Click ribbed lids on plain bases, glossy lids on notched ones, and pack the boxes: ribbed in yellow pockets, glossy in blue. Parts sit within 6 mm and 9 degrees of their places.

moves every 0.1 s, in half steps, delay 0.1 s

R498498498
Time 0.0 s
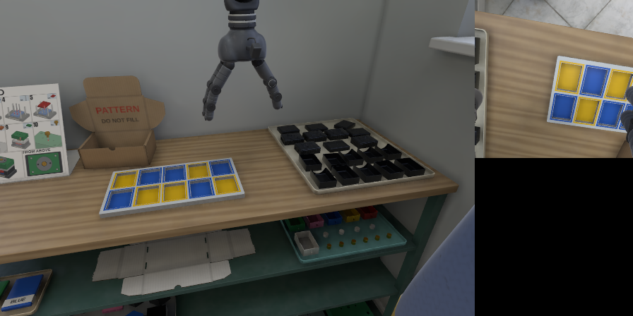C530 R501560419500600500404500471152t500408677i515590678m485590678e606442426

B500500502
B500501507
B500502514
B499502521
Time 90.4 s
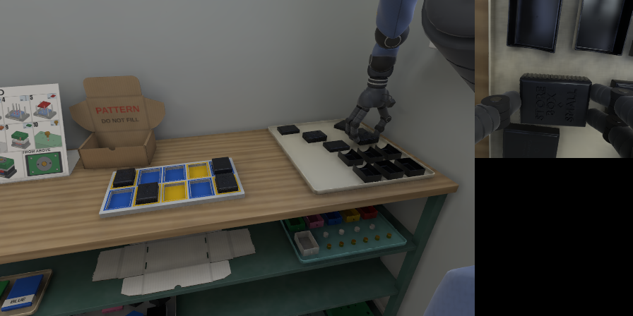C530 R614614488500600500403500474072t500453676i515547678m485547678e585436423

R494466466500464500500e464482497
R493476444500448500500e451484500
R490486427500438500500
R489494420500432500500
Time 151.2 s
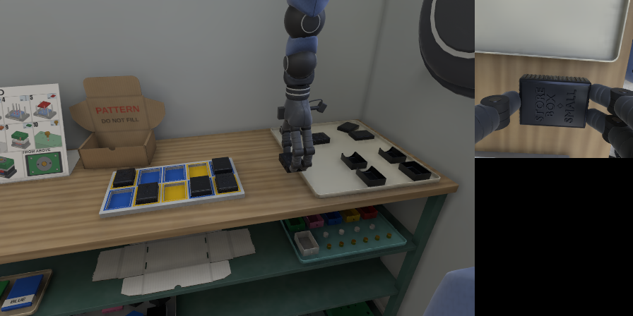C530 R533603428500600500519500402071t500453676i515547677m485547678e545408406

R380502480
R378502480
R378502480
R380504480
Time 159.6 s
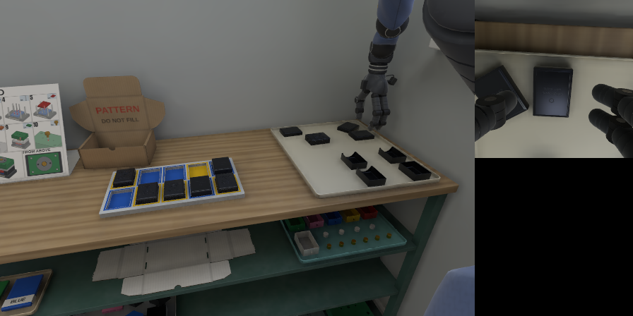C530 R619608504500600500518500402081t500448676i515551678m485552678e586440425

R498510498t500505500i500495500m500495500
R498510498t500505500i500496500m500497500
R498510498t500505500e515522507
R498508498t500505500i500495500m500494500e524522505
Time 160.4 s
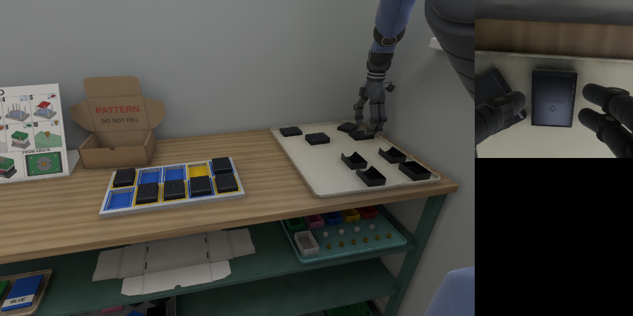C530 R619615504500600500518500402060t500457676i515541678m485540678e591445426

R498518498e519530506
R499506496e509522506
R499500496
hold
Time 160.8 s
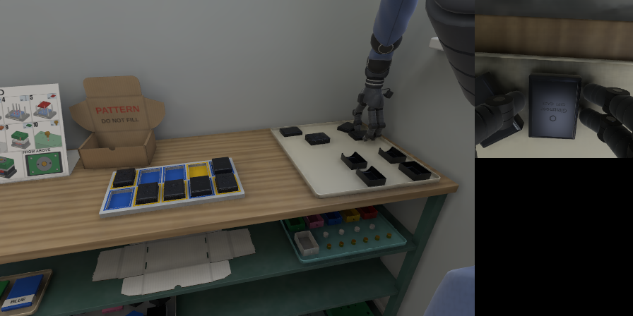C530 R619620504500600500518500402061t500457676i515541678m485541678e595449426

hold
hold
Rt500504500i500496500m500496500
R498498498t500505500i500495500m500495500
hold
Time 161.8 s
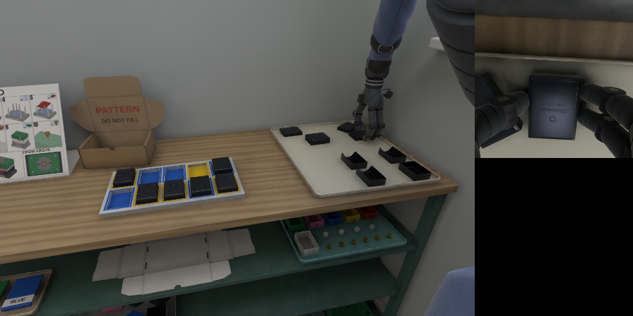C530 R619620504500600500518500402053t500462677i515537678m485537678e595449426

R499460496t500526492i500479495m500479495
R497454493500502500500
R493452476500518500500
R485454454500536500500
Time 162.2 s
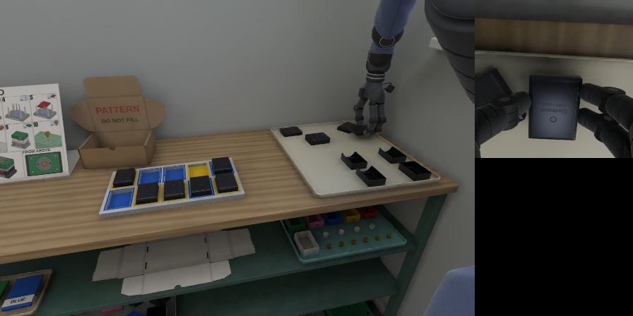C530 R619613504500600500518500402051t500463676i515537678m485537678e594443424

R476464424500554500500
R467478402500564500500
R463490391500568502500
R463496389500568502500
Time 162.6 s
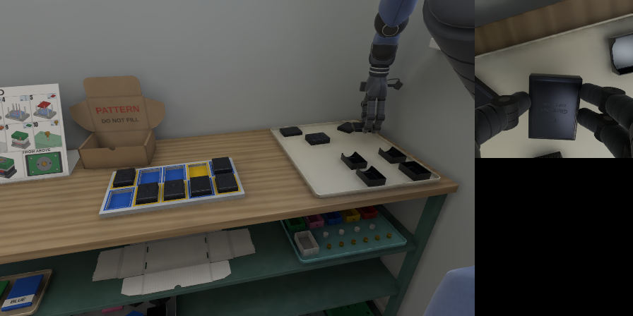C530 R614606489500600500481501402051t500463676i515537678m485537678e600431415

R463502389498568500500e504472478
R461506390498568500500e455470499
R460508392498568502500e431472509
R463508391500568502500e426478512
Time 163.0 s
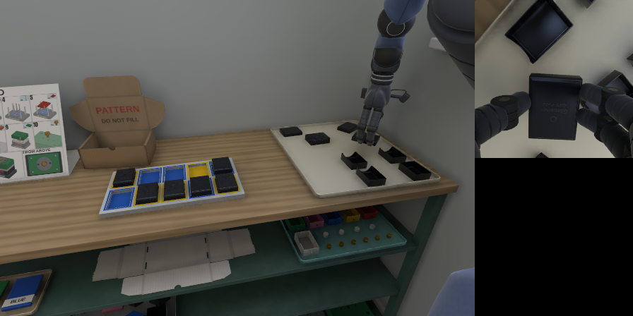C530 R606607465501600501435501424051t500463676i515537678m485537678e601422408

R465510389500568502500e419486517
R466510393498566502500e414494522
R473508411498554502500e416504524
R478506435500540502500e443506519
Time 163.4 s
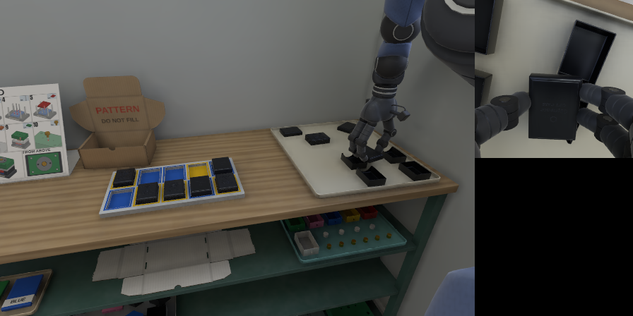C530 R599609442501600501406501466051t500463676i515537678m485537678e584416410

R489502463500522502500
hold
R500498498
R498498500498500500500
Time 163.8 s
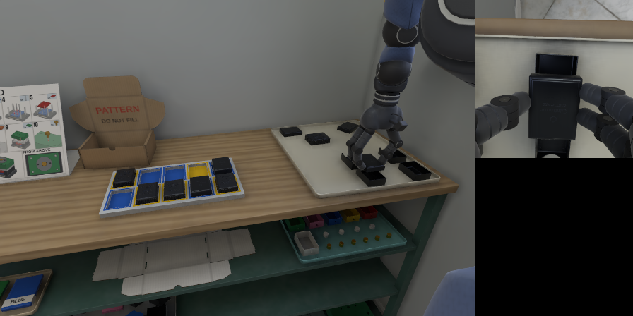C530 R596610433500600501401500484051t500463676i515537678m485537678e578416411

hold
hold
hold
hold
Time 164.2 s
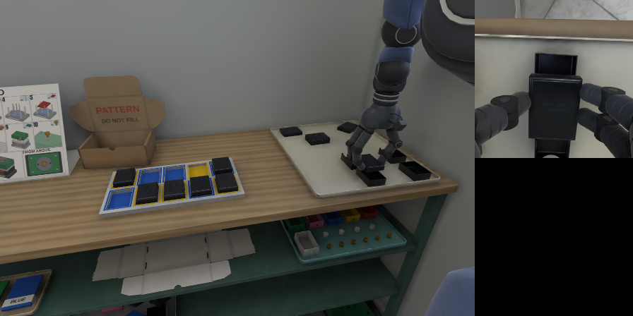C530 R596610434500600500401500484051t500463676i515537678m485537678e577416411

R499500475510500490500
R496504456520500482500
R493504456520500482500
R494504470513500488500
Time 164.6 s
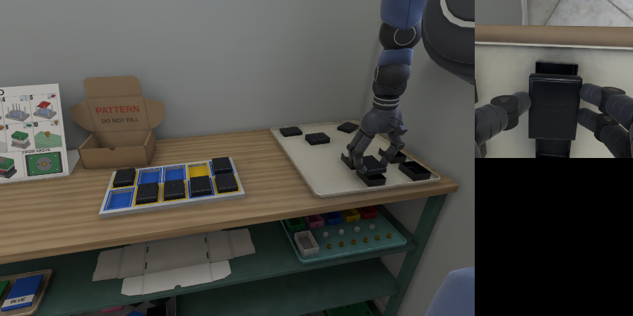C530 R596611429507600507401508484051t500463676i515537678m485537678e573416412

R497508483505500493500
R501508494
R508504500
R512500500500500502500
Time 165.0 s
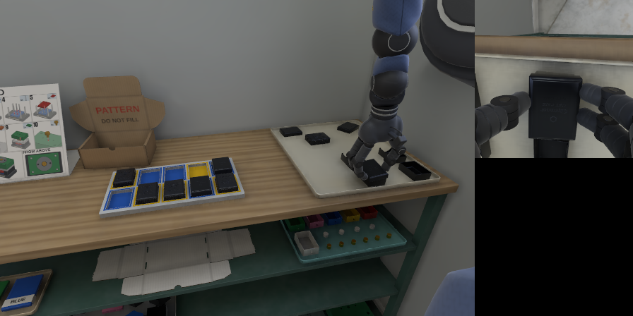C530 R596613426513598512402514485051t500463676i515537678m485537678e569418414

R512500500499498516500
R512502502497498526500e559512500
R509502506496498522500e523516509
R502500509e485516515
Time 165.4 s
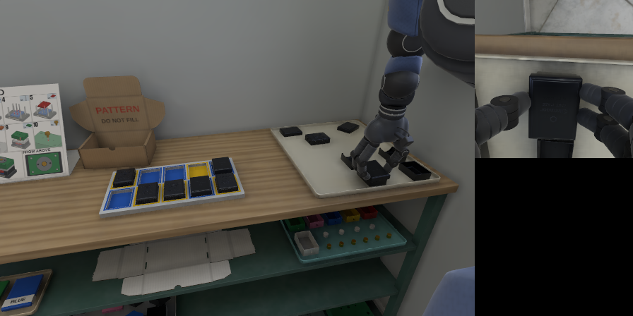C530 R598614426503599511401505484051t500463676i515537678m485537678e578419413

R496502511490500500500e466516518
R494504509480500496500
R497504505484500497500
hold
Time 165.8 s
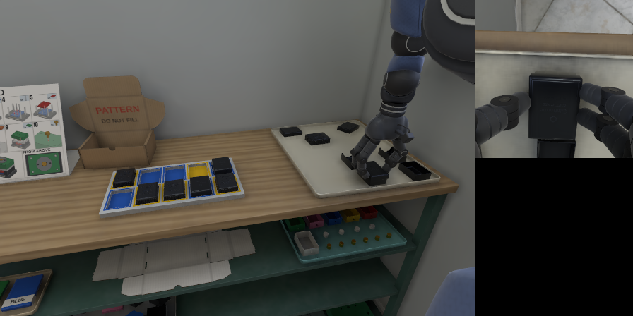C530 R598615429500600503401500484051t500463676i515537678m485537678e572421416

hold
hold
hold
hold
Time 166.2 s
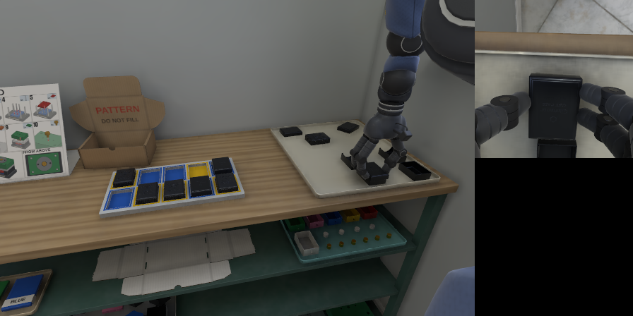C530 R598615429500600500401500484051t500463676i515537678m485537678e571421416

R496498497
R496500497
hold
hold
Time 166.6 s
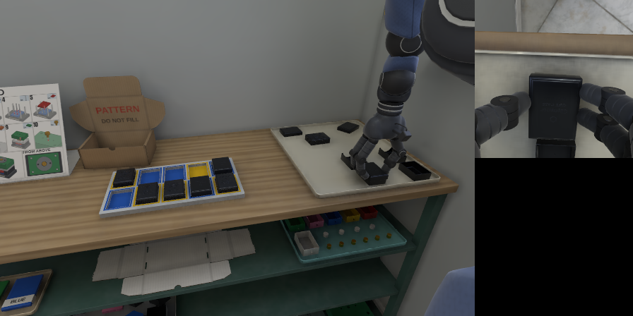C530 R598616429500600500401500484051t500463676i515537678m485537678e571422417

hold
R498504498
R498512498
R498518498
R498518498
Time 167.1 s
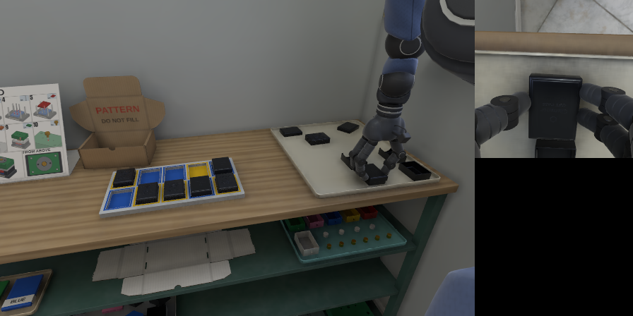C530 R598617429500600500401500484051t500463676i515537678m485537678e571423418

R498518498
R498514498500500500500
R498498498
R498480498
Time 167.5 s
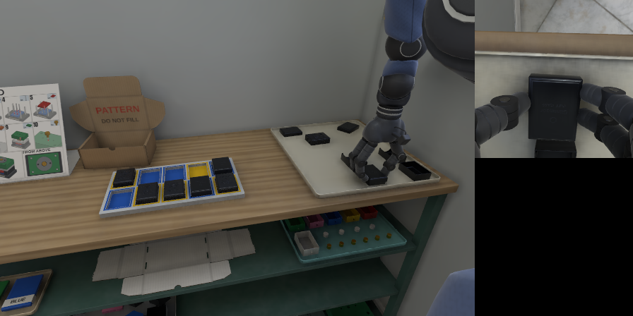C530 R598618429500600500401500484050t500463676i515536677m485536677e572424418

R498460498
R497446495
R484450497
R472464498
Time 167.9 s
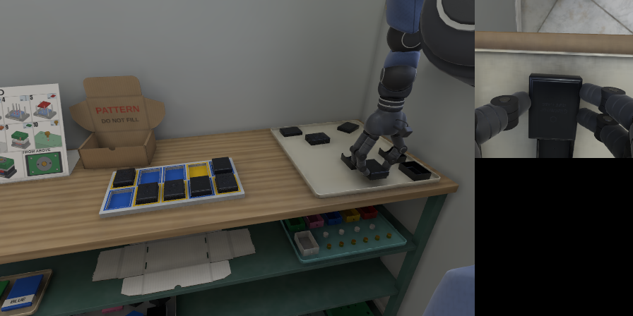C530 R598611429500600500401500484051t500463676i515537678m485537678e571418414

R478480500
hold
R498498500
hold
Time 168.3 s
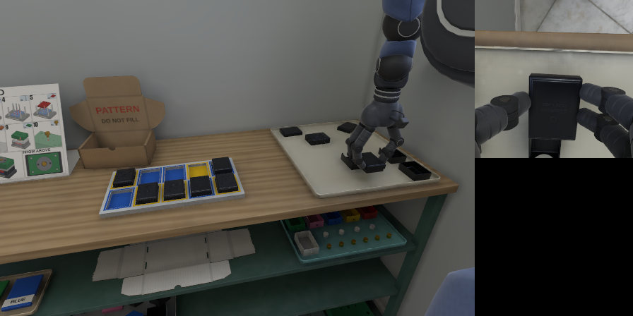C530 R594607429500600500401500484051t500463676i515537678m485537678e568413411

hold
hold
R499496496
hold
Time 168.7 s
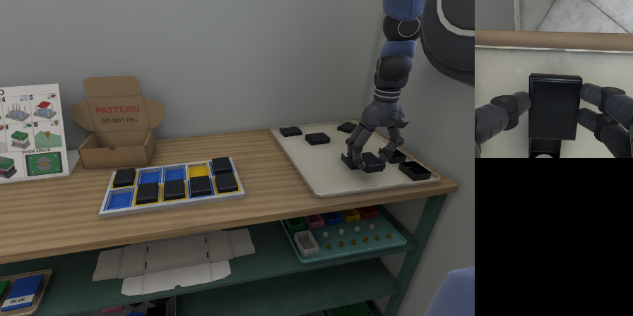C530 R594607429500600500401500484051t500463676i515537678m485537678e568413410

hold
hold
R471494500
R438492502
R408490502
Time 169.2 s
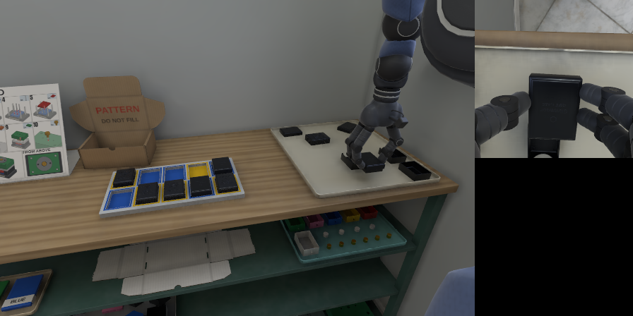C530 R592606429500600500401500484051t500463676i515537678m485537678e567413410

R389488504
R377490504500498500500
R375490504
R377492504
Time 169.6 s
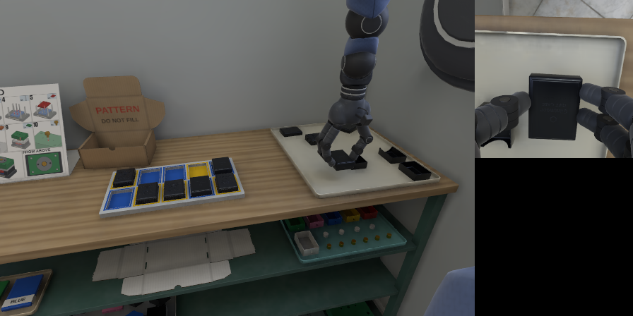C530 R569604430501600500401501483051t500463676i515537678m485537678e556409408

R378492506
R378494506
R376496506500498502500
R377498504
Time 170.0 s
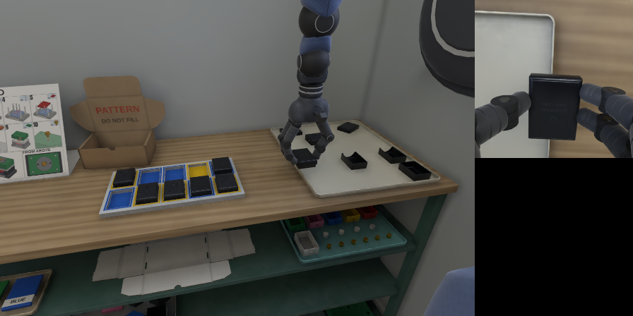C530 R542603432501600500401501483051t500463676i515537678m485537678e547408407

R377498504
R378498506
R378498506502498502500
R379500504e454530517
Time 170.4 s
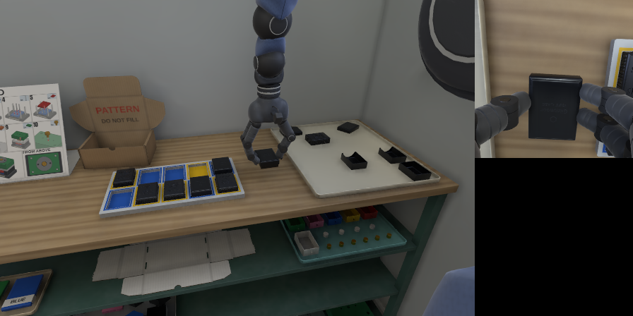C530 R515603433501600500402501482051t500463676i515537678m485537678e539411408

R379502504e451534519
R378504506e455540522
R378504506e455544524
R381504505500498502500e449546520
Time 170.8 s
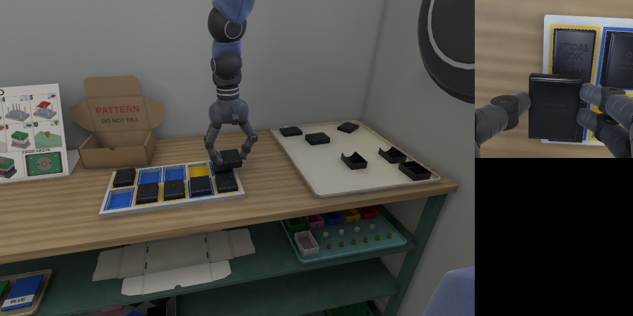C530 R488604435501600500402501482051t500463676i515537678m485537678e529416410

R381506505
R383508505
R389506506
R407506504e454548515
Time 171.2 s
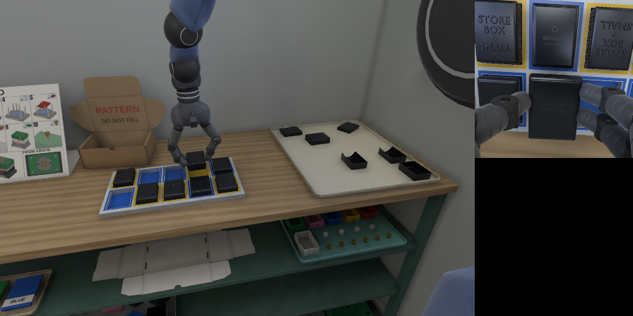C530 R462606436501600500402500481051t500463676i515537678m485537678e519425414

R433504501
R465500499
hold
hold
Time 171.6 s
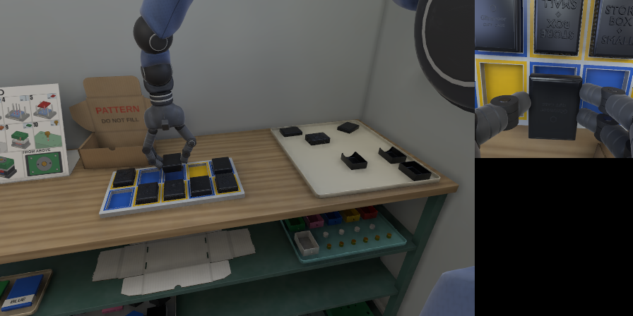C530 R446608437501600500402500481051t500463676i515537678m485537678e512431416

hold
hold
hold
hold
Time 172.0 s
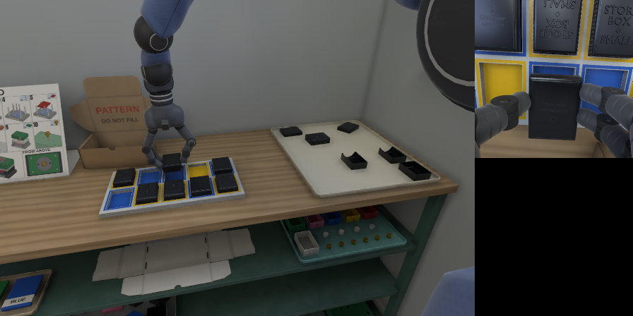C530 R446608437500600500402500481051t500463676i515537678m485537678e512431416

R506496501
hold
R504496499
hold
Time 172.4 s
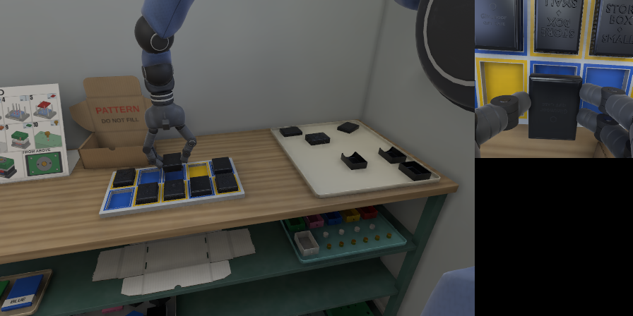C530 R447608438500600500402500481051t500463676i515537678m485537678e512431416

hold
R502514498500498500500
R503528496
R503532496
R500526498
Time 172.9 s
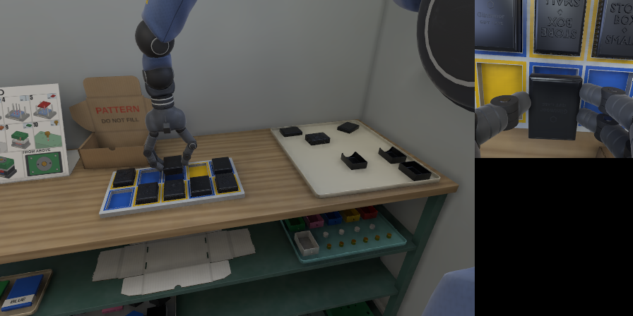C530 R447611437500600500402500480051t500463676i515537678m485537678e511434417

R502518498
R502510498502500500500
hold
hold
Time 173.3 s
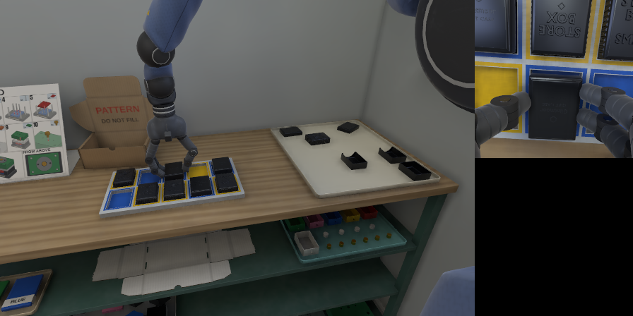C530 R447616437500600500402500480051t500463676i515537678m485537678e510438419

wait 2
R502498498t500519495i500484496m500484496
Rt500506499i500495499m500495499
Rt500499500i500501500m500501500
R502496498t500498500i500502500m500502500
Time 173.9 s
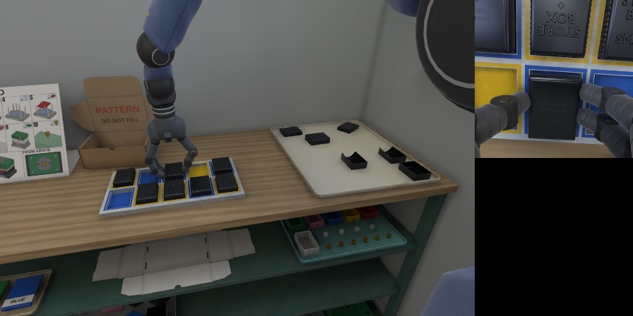C530 R447616437500600500402500480052t500462676i515537678m485537678e510438419

R502490498t500497500i500503500m500503500
R502484498t500497500i500504500m500504500
R502470498t500487500i500512500m500512500e497488493
R504458499t500486500i500513500m500513500e500480488
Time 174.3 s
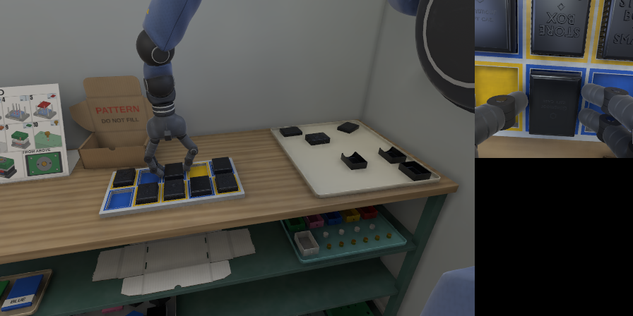C530 R447615437500600500402500480059t500459676i515541678m485541678e510437419

R515450507t500489500e511472488
R531448518e521468488
R557452542e531468490
R582462559e540474496
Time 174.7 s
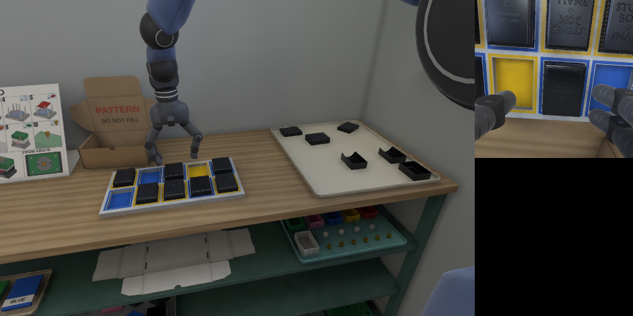C530 R451605440500600501402500480083t500446676i515552678m485552678e514429415

R597474568498498500500e539482500
R600484573e534490505
R602492573e531498508
R600494573
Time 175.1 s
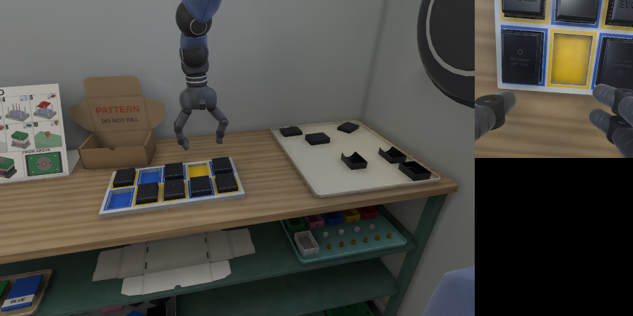C530 R471600456500600500402500479084t500446676i515552678m485552678e523422413

R600496571
R600498571
R602502573502498498500e517518518
R602504571e513524519
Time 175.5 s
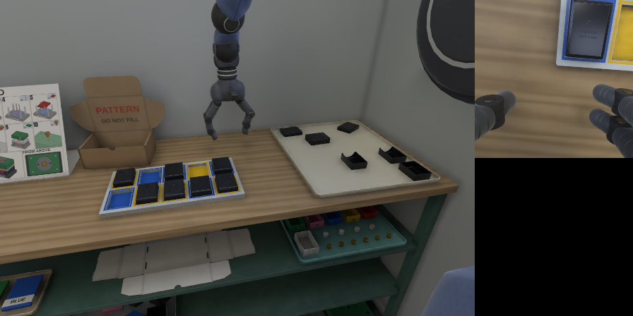C530 R492600472500600500402500479084t500446676i515552678m485552678e531422415

R600506571e518528522
R600506571e521534527
R600506571e521538529
R598508571502498500500e520542531
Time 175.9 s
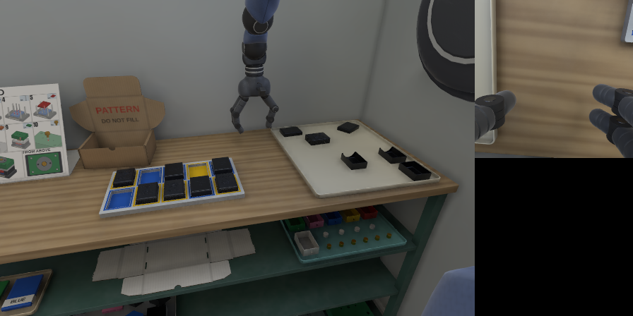C530 R514602488500600500402500478084t500446676i515552678m485552678e536425418

R598510571e520548533
R598508572e524552535
R598510571e524556535
R593510567
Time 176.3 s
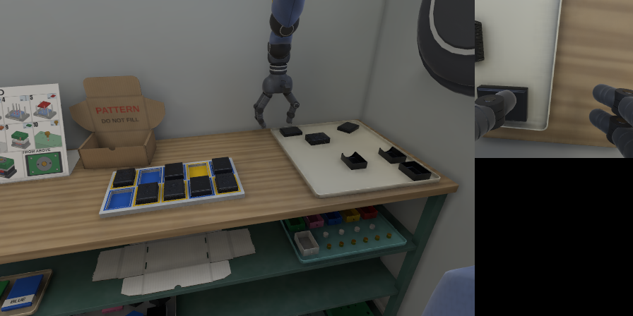C530 R535605504500600500403500477084t500446676i515552678m485552678e542432423

R577508554
R558504538
R531500518
hold
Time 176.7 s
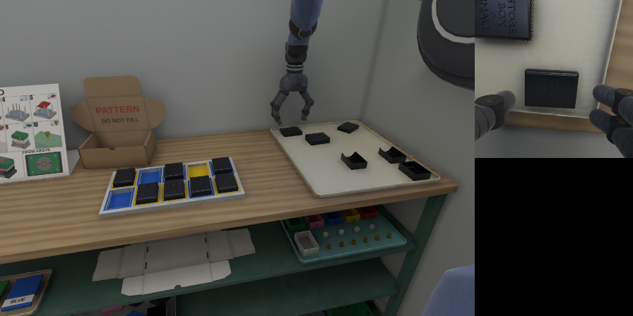C530 R550608515500600500403500477084t500446676i515552678m485552678e548440428

hold
hold
R498498498500498500500
hold
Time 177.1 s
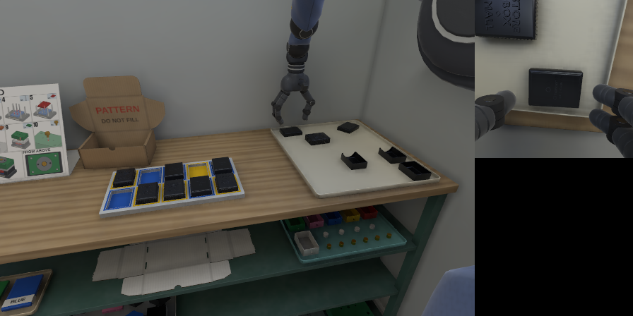C530 R551607515500600500403500477084t500446676i515552678m485552678e548440428

R500508500
R498528500
R498542500
R498544500
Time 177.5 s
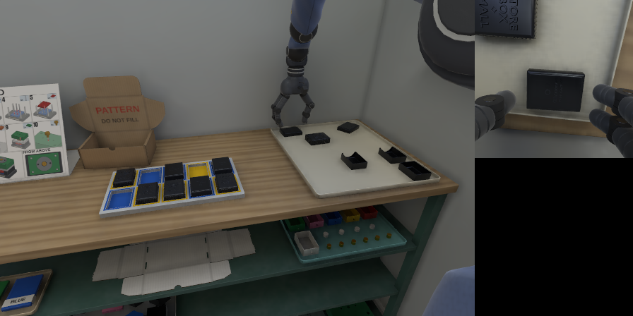C530 R550612515500600500403500476084t500446676i515552678m485552678e548443430

R500536498
R500524498500500500500
R501512496
hold
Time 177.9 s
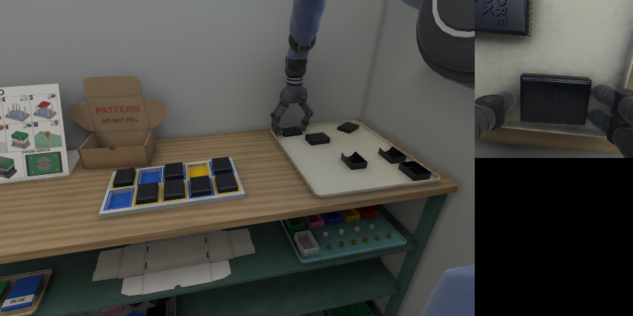C530 R550620516500600500403500476084t500446676i515552678m485552678e547449433

R500496498
hold
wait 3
R498496498
hold
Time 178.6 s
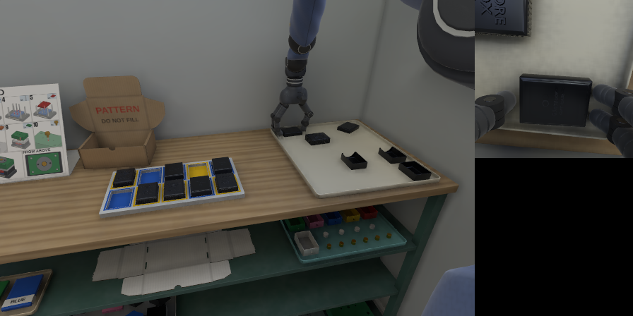C530 R550620516500600500403500476084t500446676i515552678m485553678e547450433

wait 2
Rt500505500i500495500m500495500
hold
R501498496t500505500i500495500m500495500
R501500496t500505500i500495500m500495500
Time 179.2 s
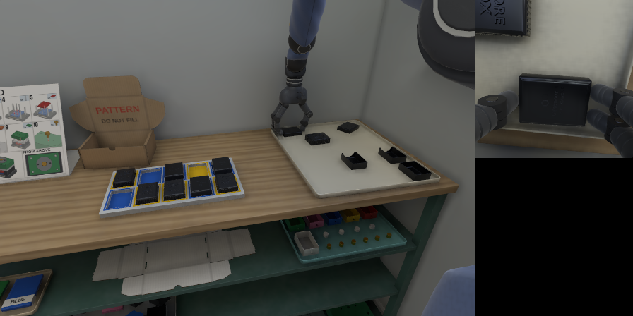C530 R550620516500600500403500476077t500450676i515549678m485549678e547450433

R500498498t500500501i500500501m500495500
R500494498t500509499i500493500m500493500
R498484498t500519497i500486499m500486499
R498472498t500529494i500479497m500481497
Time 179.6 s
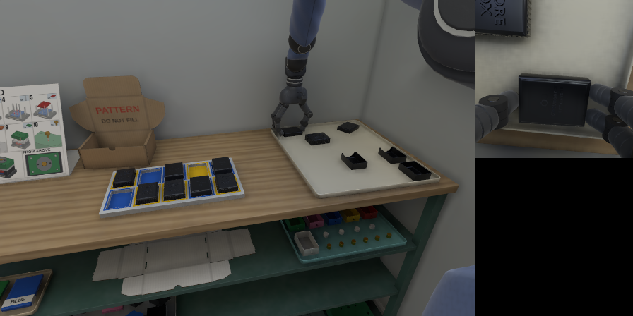C530 R550619515500600500403500476074t500451677i515547678m485547678e547450433

R500462498m500480497
R501458494500498500500t500528494i500478496m500478496
R511454478500484500500e486478489
R523454458500466500500
